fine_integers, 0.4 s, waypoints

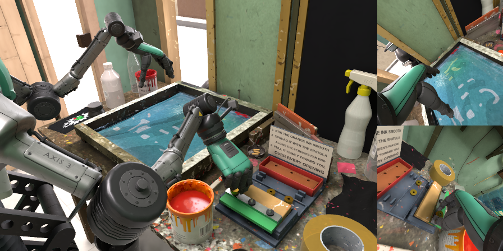R 513 -303 79, 0 2 -100, 11 -99 -2, 5, tips 17 33 124, 16 61 124, 7 45 63, -10 43 56, -22 41 51. L 556 125 234, 0 0 -100, -100 0 0, 96, tips 15 12 123, 21 -106 124, 4 -106 125, -13 -107 122, -28 -104 102. Base. Camera 119 -705 597, 48 72 -51, 81 -58 -7
51324,-30259,7931,-31215,-1736,-59,499,1677,3274,12390,1607,6068,12449,659,4478,6281,-1010,4263,5610,-2176,4146,5107,55564,12534,23399,22219,-22204,-28,9600,1503,1199,12308,2111,-10567,12423,402,-10621,12530,-1255,-10690,12154,-2814,-10437,10222,0,0,0

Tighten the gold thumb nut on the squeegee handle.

51247,-30224,7747,-31258,1154,153,0,1669,4649,11935,1746,4960,12108,657,4434,6328,-1059,4217,5652,-2108,4063,5143,55555,12491,23415,22215,-22203,-25,9600,1502,1199,12308,2112,-10567,12423,402,-10621,12530,-1256,-10690,12154,-2815,-10437,10222,0,-2,-2
